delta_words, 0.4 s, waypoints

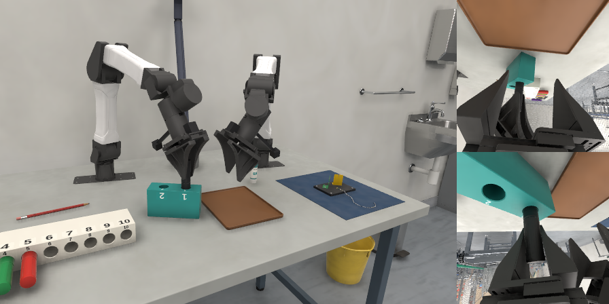R -99 302 777, 43 84 -32, 60 0 80, 24. L 33 306 811, -52 82 -25, 38 -4 -92, 75. Camera 421, 1 29 96, 100 -5 0

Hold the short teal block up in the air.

R up 2 tipaway 0 close 10 L right 0
